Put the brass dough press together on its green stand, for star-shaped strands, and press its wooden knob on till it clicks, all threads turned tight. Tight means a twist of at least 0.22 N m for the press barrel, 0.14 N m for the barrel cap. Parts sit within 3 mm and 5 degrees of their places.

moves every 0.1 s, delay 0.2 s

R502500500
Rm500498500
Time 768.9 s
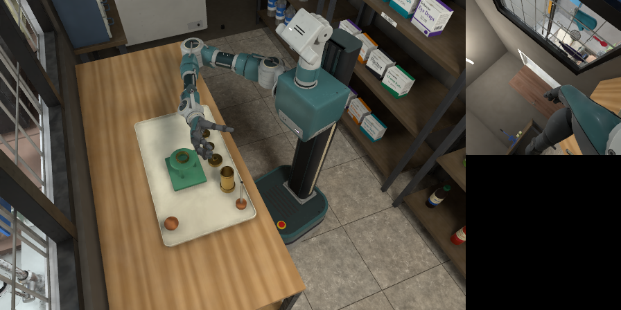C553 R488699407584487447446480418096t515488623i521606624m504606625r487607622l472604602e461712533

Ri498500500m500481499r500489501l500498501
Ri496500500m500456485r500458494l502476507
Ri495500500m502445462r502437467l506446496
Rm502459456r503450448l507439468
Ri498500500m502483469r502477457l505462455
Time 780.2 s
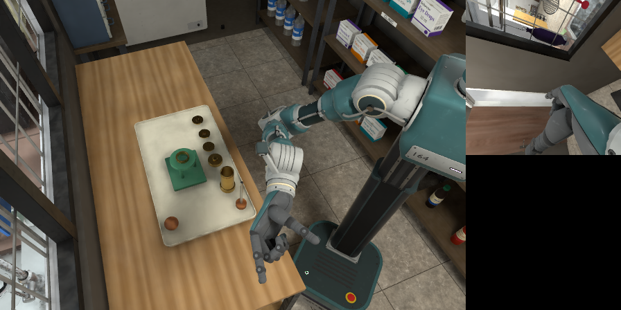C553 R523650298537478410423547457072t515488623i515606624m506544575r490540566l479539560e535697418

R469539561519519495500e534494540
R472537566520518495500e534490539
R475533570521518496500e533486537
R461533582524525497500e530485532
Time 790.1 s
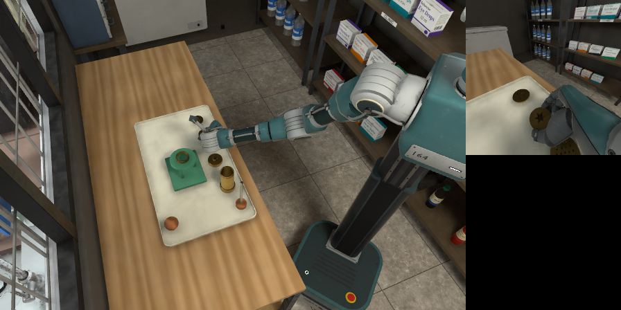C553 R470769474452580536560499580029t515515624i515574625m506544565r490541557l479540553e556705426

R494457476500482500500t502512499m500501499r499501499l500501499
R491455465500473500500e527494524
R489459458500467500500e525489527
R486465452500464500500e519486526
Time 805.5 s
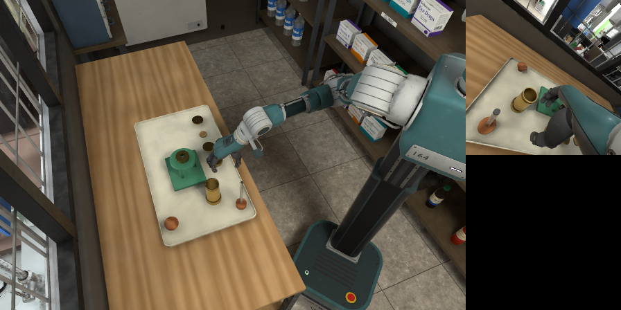C553 R493738409500600500401500484062t515508625i524586625m506585625r490541566l479539559e590691451

R476502475500477500500
R481504480500484501500
R488504487500492501500
R496504493
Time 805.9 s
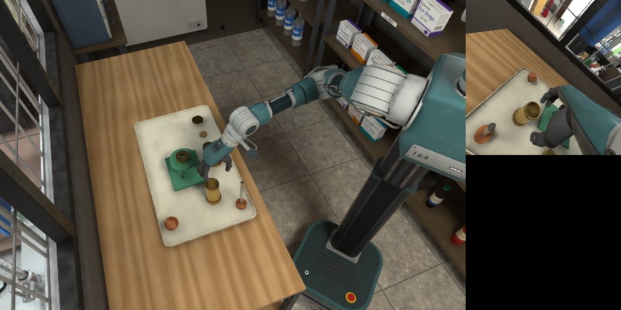C553 R484737400500600500410500457062t515508625i524586625m506585625r490541566l479539559e575685456

hold
R501501499
hold
hold
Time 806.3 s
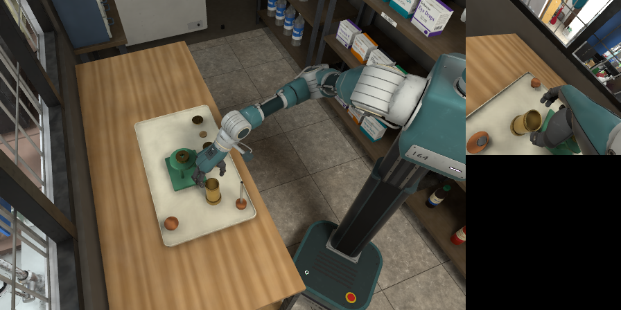C553 R481739397500600500413500451062t515508625i524586625m506585625r490541566l479539559e570685455

hold
hold
R501504499
R501509499
R500517499500500499500
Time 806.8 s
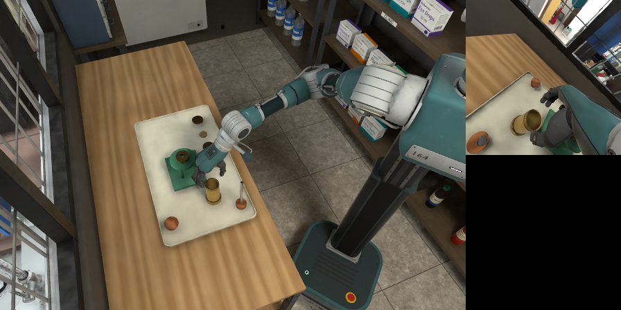C553 R481739397500600500413500451062t515508625i524586625m506585625r490541566l479539559e570685455

R500522499
R500524499
R501521499
R501515499
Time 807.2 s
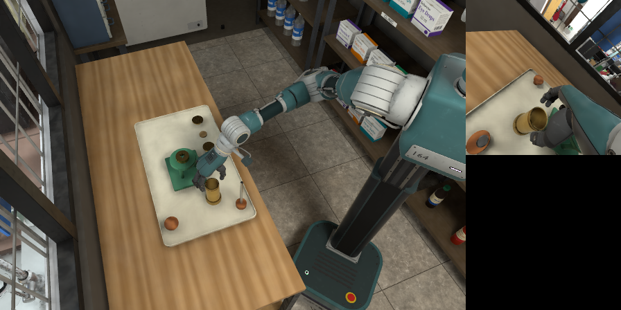C553 R481745397501600500413501451062t515508625i524586625m506585625r490541566l479539559e570687454

R501508499
hold
hold
hold
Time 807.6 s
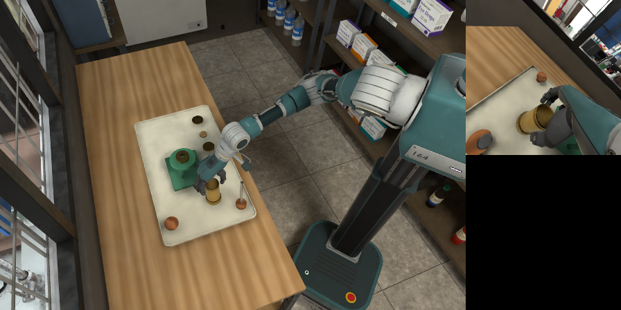C553 R481752397500600500413500451062t515508625i524586625m506585625r490541566l479539559e571689452

Rt500505500i500495500m500494500
Rt500510500i500489500m500489500
Rt500511500i500488500m500488500
Rt500510500i500489500
Rt500498500i500498500m500500499
R501500500t500509498i499496499m500494498r500500499l500501499
